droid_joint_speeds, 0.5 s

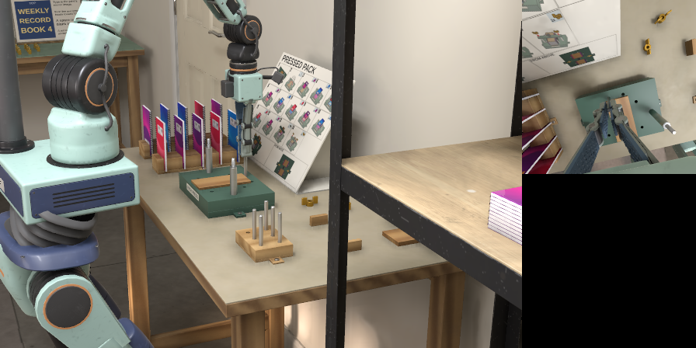R joints -25 27 -9 114 6 39 19, 454 128 113, 1 0 -100, -13 -99 0, 6. Torso joints 361. Camera -421 -1491 662, 47 82 -32, 87 -49 0

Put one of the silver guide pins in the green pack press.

[0.00, 0.06, 0.01, 0.01, 0.01, -0.08, -0.01, 1.00, 0.000]
